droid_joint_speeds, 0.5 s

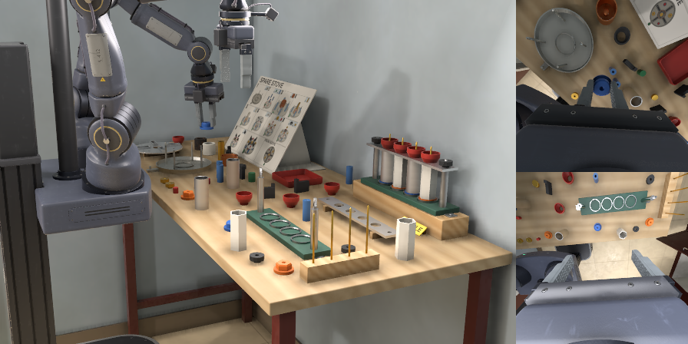R joints 29 -10 7 86 -17 96 -25, 294 -422 367, 0 0 -100, 0 -100 0, 110. L joints -69 32 -46 107 -5 55 73, 399 69 177, 12 12 -99, 71 -70 0, 30. Torso joints 506. Base. Camera -268 -1792 549, 40 88 -26, 91 -41 0

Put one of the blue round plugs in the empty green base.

[0.00, 0.00, 0.00, 0.00, 0.00, 0.00, 0.00, 0.00, 0.00, 0.00, 0.00, 0.00, 0.00, 0.00, 0.00, 1.00, 0.000, -0.002, -0.260, -0.008]
